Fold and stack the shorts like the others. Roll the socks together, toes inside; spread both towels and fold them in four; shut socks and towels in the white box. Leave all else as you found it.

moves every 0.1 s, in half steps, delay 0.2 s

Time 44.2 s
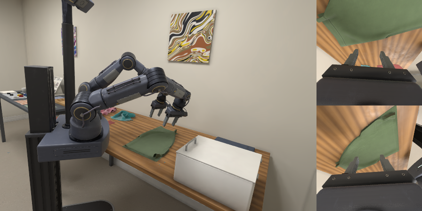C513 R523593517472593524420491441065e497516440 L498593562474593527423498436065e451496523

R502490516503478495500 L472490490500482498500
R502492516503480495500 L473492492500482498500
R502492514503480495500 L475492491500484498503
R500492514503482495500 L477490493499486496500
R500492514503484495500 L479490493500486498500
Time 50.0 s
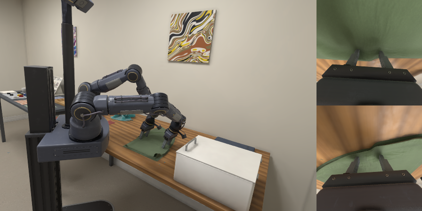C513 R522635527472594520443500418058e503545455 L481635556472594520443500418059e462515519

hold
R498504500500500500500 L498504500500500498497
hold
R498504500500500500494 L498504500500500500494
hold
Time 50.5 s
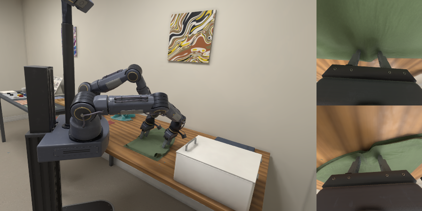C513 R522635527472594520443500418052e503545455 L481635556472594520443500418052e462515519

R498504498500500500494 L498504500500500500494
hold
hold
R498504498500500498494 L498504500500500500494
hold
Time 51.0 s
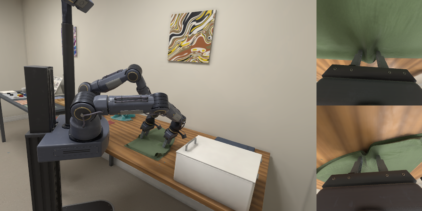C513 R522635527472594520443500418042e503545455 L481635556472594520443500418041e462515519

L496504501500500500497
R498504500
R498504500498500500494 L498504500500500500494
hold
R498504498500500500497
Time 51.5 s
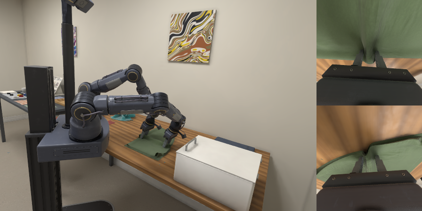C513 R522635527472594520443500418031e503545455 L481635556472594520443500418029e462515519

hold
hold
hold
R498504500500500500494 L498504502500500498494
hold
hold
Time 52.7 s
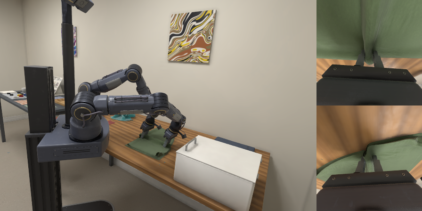C513 R522635527472594520443500418023e503545455 L481635556472594520443501418019e462515519

hold
hold
R498504500
R498504500498500500494 L498504500500500502494
hold
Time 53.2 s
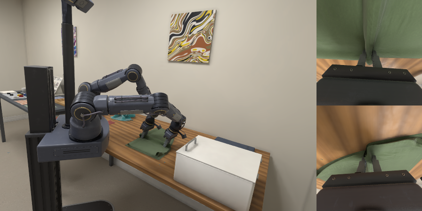C513 R522635527472594520443500418018e503545455 L481635556473594520443501418017e462515519

hold
hold
R498504500500500498495 L496504503500500498496
L496502503500500498504
L496502501500500500504
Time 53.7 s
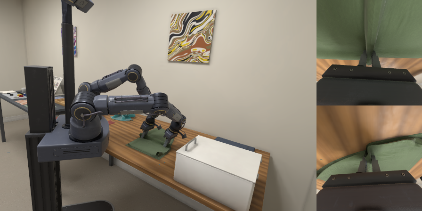C513 R522635527472594519443500418012e503545455 L481635556472594520443500418011e462515519

R498504498500500500500
R498504498500500500496 L496504501500500500504
hold
hold
hold
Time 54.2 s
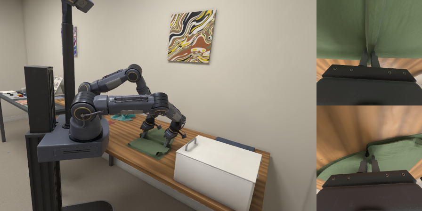C513 R522635527472594520443500418012e503545455 L481635556473594520443501418010e462514519

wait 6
R498492500 L496492501
R498478500 L496478501
R496464501 L496466501
R496458499 L498458500
R498456498 L498456500
R498456500 L498456500
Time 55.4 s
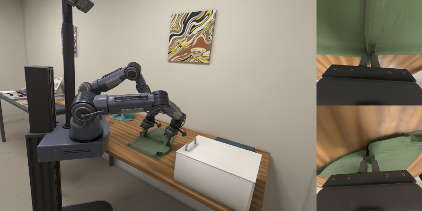C513 R522629527472594519443500418012e503540454 L481630556473594520443501418010e459510519

R498460500 L498462500
R498468500 L498468500500500502500
R498480500 L498480498
hold
L498498500
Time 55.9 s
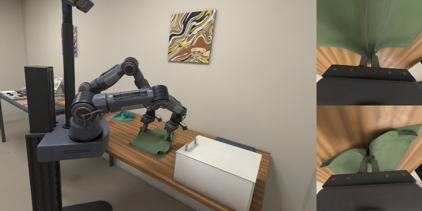C513 R522621527472594519443500418012e502535453 L481621556472594520443500418010e456504518

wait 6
R498482500 L498484500
R498466502 L498466500
R498454502e497484494 L498454500
R498454500 L498454502
R500452500 L500452502
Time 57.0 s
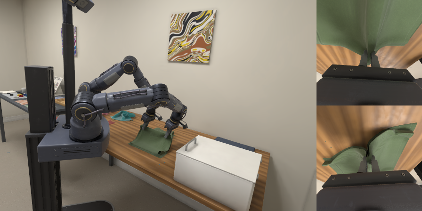C513 R522617527472594520443500418012e502532452 L481616556472594520443500418010e453501518

R498448502 L501450504500502500500
R499446504500502500500 L499446506
R499444504 L499444506
R499444504500502500500 L501444506
R501442504 L501444508500502500500
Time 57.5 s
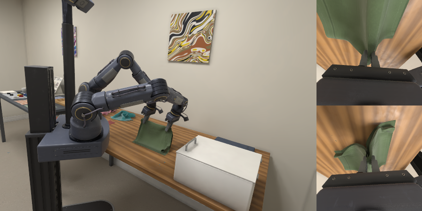C513 R522604527472594520442500419012e500526451 L481604557472594520442500419010e447493518

R501442506500502500500 L501444510
R499444508500502500500 L502446512500502500500
R499446508500502500500 L504446512500504502500
R501448508500504500500 L504446512
R501448508500504500500 L504448514500504500500
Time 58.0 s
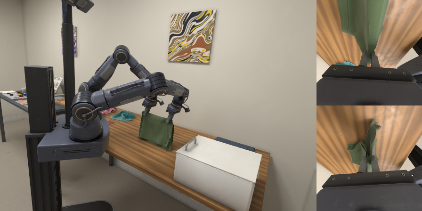C513 R523590529472594520441500419012e497519452 L482590559473594520441500419010e441487520

R499452510500504500500 L502452516500504500500
R498450512502506500500 L505452522502506500500
R498452512502510500500 L508454527502510500500
R498452514502512500500 L511452533502512500500
R497454519504514499500 L513454539504514499500
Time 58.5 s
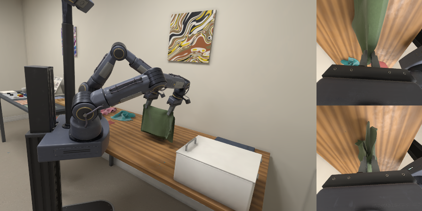C513 R523577532473594522437500422012e495515454 L484577564473594522437501422010e436483523

R495456521504516497500 L516456542504516499500
R493454521504520497500 L518456544506520497500
R493460523506520497500 L519460546506520497500
R493464523506520497500 L519462550506520497500
R491468525506522497500e494490501 L521468550506522497500
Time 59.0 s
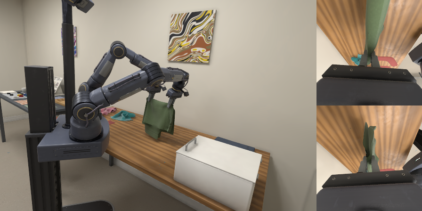C513 R523565537478593528426503432012e492509455 L489566574479593529426504433010e434481528

R491472525506522497500e494490501 L521474548506522497500
R491478523506520497500 L520480546506522497500
R491484523504520497500 L522484543505520495500
R491488525504520497500 L522488543503520495500
R489490526503520495500 L522488543503520495500
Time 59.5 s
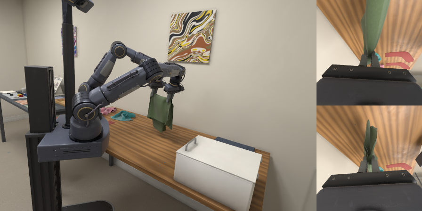C513 R521559544487592536415508447012e489505455 L495559587487592536415508448010e435481533

R489490526505520495500 L522490541503520495500
R489490524505520495500 L522492539505520495500
R489490524503520495500 L522492539505522495500
R487492526503520495500 L521492537503522495500
R487494526503520495500 L521492537503520495500
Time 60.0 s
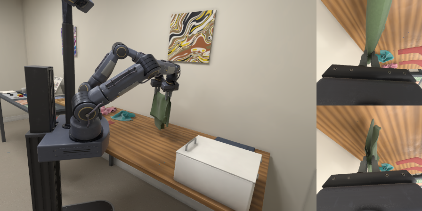C513 R519557551497591541408513464012e486501457 L501557598497591540407513464010e436482539

R487494526503522495500 L523492537503520495500
R487492526503522495500 L523492535503520495500
R487492526503520495500 L523494533503520494500
R487494526503518494500 L523496531503520494500
R487496526501518494500 L523494531503520494500
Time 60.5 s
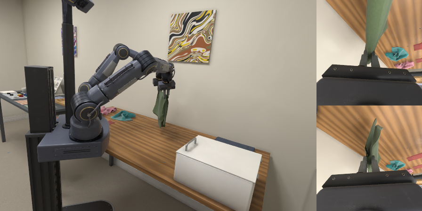C513 R517556558508590542403517482012e481497461 L508555608508590542403517482010e436483545

R487496526501520494500 L520494529503520495500
R487496524503518495500 L520496528501518496500
R489496524503516495500 L519496524501516496500
R491496521501516496500 L517496522501516496500
R489496522501516496500 L517496520503516494500
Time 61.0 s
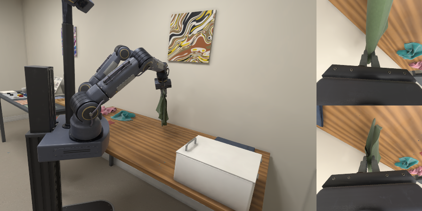C513 R514555565519589542402522499012e476495467 L514555616519589541402521499010e437485552

R489496520501516496500 L515496520501516494500
R490496518501514496500 L514496516501514496500
R492496517499512496500 L512496516501512496500
R495498509 L507498507
hold
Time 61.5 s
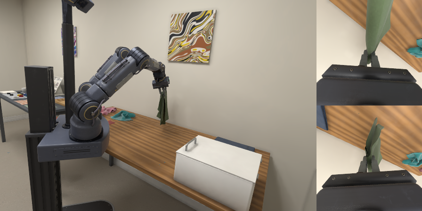C513 R512555571528588539404525512012e472494474 L518555621528588539404525512010e437486558

R497498496502500500500
hold
hold
R499496496
hold
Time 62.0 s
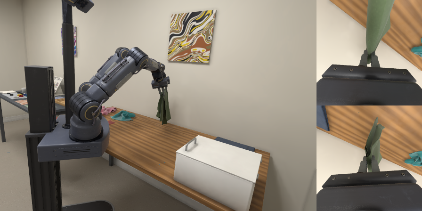C513 R512555572529588539404526514012e471494475 L519555622530587539405526514010e437487558

R499496494
R499496494 L499496494
hold
hold
hold
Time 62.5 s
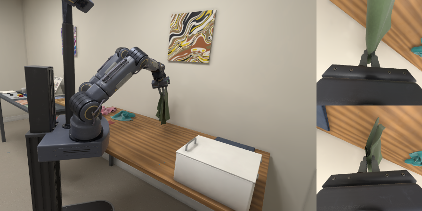C513 R512555572529588539404526514012e471494475 L519555622530587539404526514010e437486558

hold
hold
hold
hold
hold
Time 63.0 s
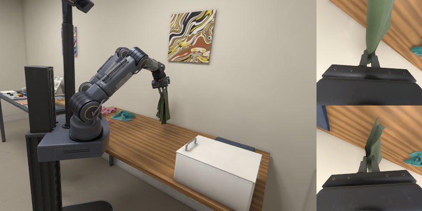C513 R512555572529588539404526514012e471494475 L519555622530587539404526514010e437486558

hold
hold
hold
hold
hold
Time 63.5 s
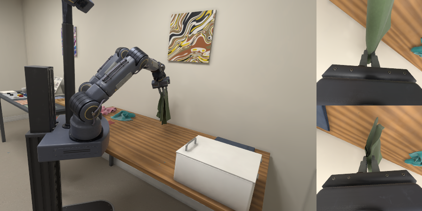C513 R512555572529588539404526514012e471494475 L519555622530587539404526514010e437486558

hold
hold
hold
hold
hold
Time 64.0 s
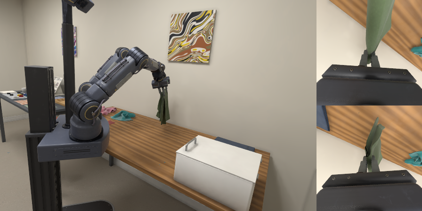C513 R512555572529588539404526514012e471494475 L519555622530587539404526514010e437486558

hold
hold
hold
hold
hold
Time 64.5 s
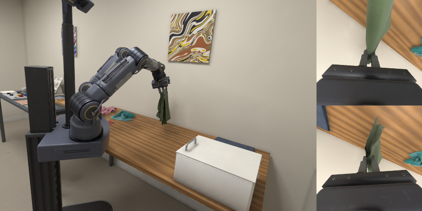C513 R512555572529588539404526514012e471494475 L519555622530587539404526514010e437486558

hold
hold
hold
hold
hold
